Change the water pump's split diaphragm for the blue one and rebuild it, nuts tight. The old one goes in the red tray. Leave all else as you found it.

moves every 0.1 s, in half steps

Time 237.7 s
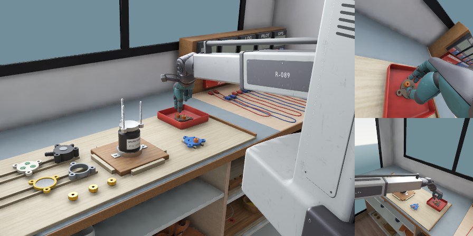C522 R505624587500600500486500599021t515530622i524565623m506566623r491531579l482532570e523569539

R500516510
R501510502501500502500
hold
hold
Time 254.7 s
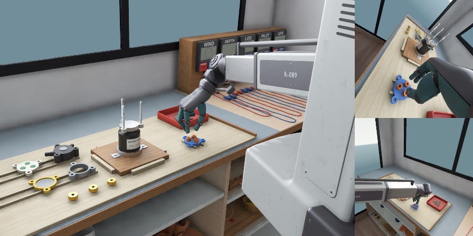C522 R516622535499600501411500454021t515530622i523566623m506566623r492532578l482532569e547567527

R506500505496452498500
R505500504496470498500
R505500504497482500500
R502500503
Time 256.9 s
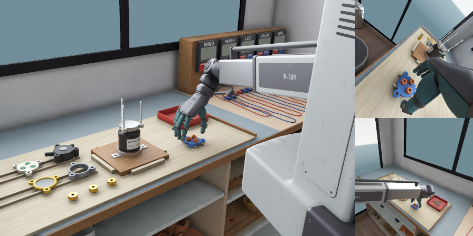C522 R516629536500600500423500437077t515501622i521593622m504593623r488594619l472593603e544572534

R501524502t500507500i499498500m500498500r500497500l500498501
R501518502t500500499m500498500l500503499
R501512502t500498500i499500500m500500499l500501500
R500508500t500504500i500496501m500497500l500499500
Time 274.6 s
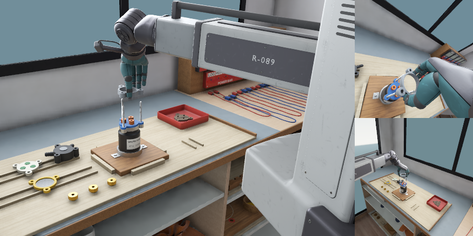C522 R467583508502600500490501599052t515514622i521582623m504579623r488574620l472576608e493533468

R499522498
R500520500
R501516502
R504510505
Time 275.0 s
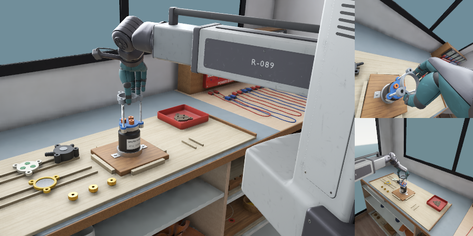C522 R466587508502600500490501599052t515514622i521582623m504579623r488574620l472576608e492536467

R505508506
R503508508
R502508506
R502508503
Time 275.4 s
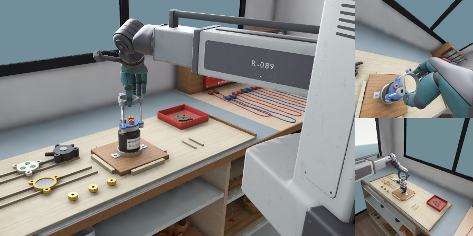C522 R467589509502600500490501599052t515514622i521582623m504579623r488574620l472576608e493538468

R501508502
R501506502
hold
Rt501516497m501490498
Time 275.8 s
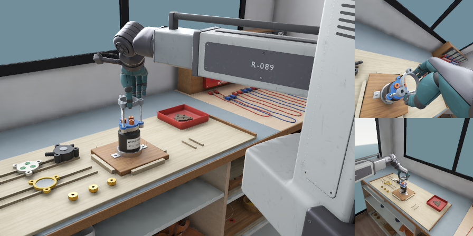C522 R467590509502600500490501599052t514514622i521582623m504579623r488574620l472576608e493539468

hold
hold
R501510502
R501520502
R501528502
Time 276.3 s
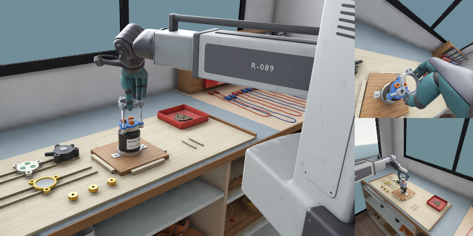C522 R467592509502600500490501600052t515513622i521582623m504579623r488574620l472576608e493541468

R501532502
R501534502
R501532502t502517497
R501530502
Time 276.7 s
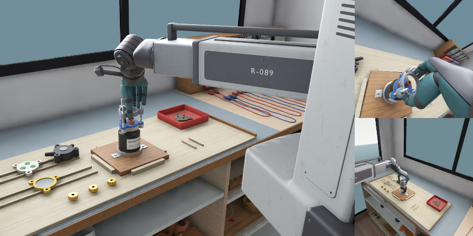C522 R467599509502600500490501599052t515513622i521582623m504579623r488574620l472576608e493546468

R501524502
R501516502
R501510502
R501506502
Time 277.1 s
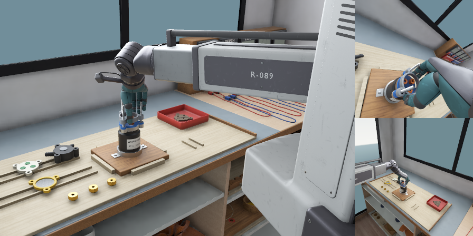C522 R467603509502600500490501599052t515513622i521582623m504579623r488574620l472576608e493549468

hold
hold
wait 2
R501504502
R501508502
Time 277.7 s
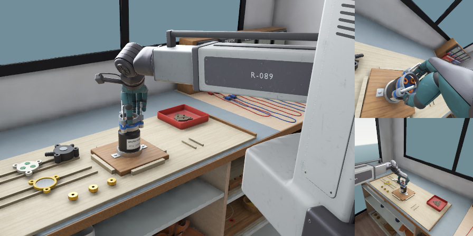C522 R467603509502600500490501599052t515513622i521582623m504579623r488574620l472576608e493550468

R501510502
R501508502
hold
R501502502
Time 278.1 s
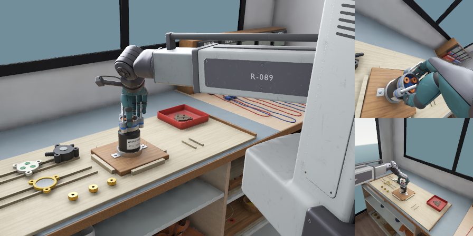C522 R467605509502600500490501599052t515513622i521582623m504579623r488574620l472576608e493551468

hold
hold
Rt503517497m500489497
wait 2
Rt501509499i500494500m500495499
Rt499500500i500501500m501500500
Rt500499500m500501500r500501500l500501500
hold
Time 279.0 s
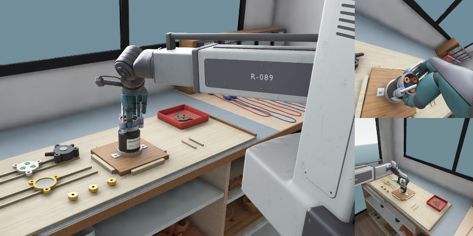C522 R467605509502600500490501599055t515512623i521584623m504580623r488575620l472576607e493551468

R500496503t500499500i500501500m500501500r500502500l500502500
R501488502t500499500r500502500l500502500
R501476502t500495499i500505500m500505500r500506500l500505499
R501464502t500493499i500507500m500509500r500512500l500510498
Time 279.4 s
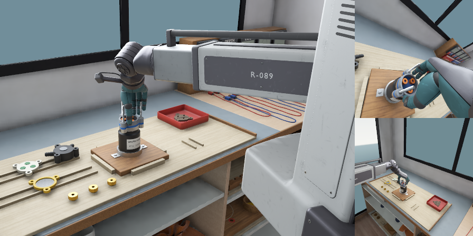C522 R467602509502600500490501600061t515509622i521587623m504583623r488579620l472580607e493549468

R501448502m500509500r500513500l500512497
R501432502t500497500i500502500m500505500l500509497
R489420498500498500500
R471420491500496500500
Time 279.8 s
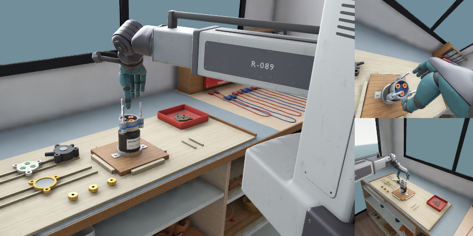C522 R465587508502600500489500599071t515504622i521591623m504590623r488590620l472590604e492538468

R436450480500488500500t500501500
R405482468500480500500
R389508462498476501500
R389520462498472501500
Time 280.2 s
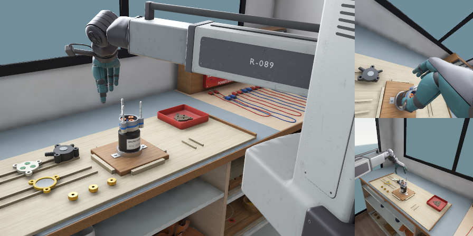C522 R445584501503600500475501597070t515505622i521590623m504590623r488590620l472590604e479533464

R393530464500468503500
R395536465500466503500
R398542465500466503500
R401550465500466503500
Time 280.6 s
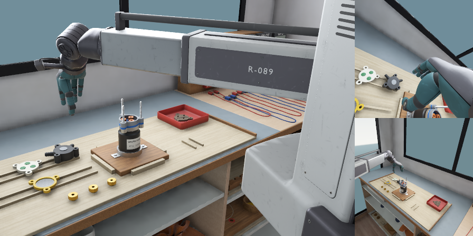C522 R423592493502600501453500588070t515505622i521590623m504590623r488590620l472590604e463539460

R405558468500466503500
R411568468497466502500
R418578473497468502500
R428588476500470503500
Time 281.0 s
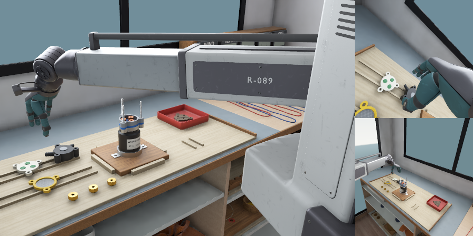C522 R404606486501600500433501574070t515505622i521590623m504590623r488590620l472590604e449551459

R445590483500476503500
R465586489500482503500
R482570496500488503500
R494554499500492503500
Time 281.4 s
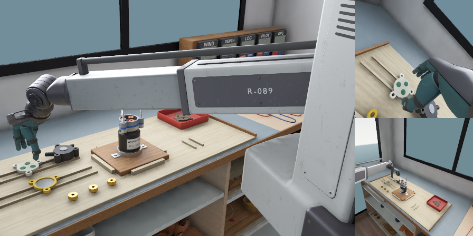C522 R397623483500600500425500566070t515505622i521590623m504590623r488590620l472590604e443566459

R500534503498496501500
R501522502
R501510502
hold
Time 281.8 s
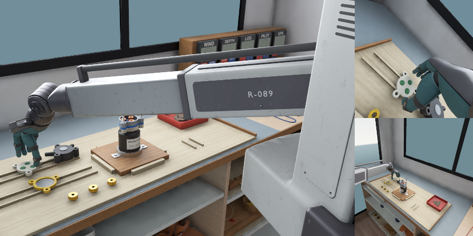C522 R397627483500600500424500565070t515505622i521590623m504590623r488590620l472590604e443571460

hold
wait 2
R501508502500498500500
R501518502
R501522502500498500500
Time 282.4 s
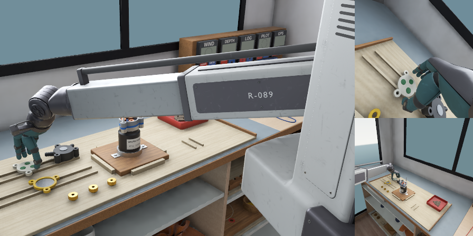C522 R397629483500600500423500564070t515505622i521590623m504590623r488590620l472590604e443573460

R501522502
R501518502
R501512502
R501506502
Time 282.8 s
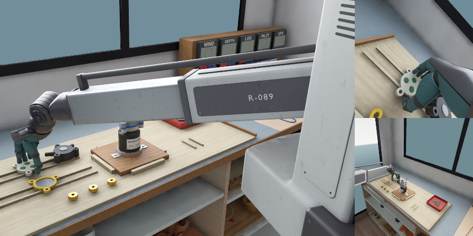C522 R397633483500600500423500564070t515505622i521590623m504590623r488590620l472590604e443576460

hold
R501500502
hold
R501500502
hold
Rt500501500i500498500m500498500r500499500l500499501
R501500502500498500500t500505500i500495500m500495500r500495500l500496501
Rt500508500i500492500m500491500r500492500l500493502
